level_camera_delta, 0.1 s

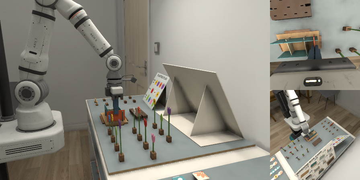R -92 289 883, 0 100 0, 30 0 -96, 1. Camera 359, 0 21 98, 100 1 0

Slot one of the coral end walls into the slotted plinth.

R500504500500500500499
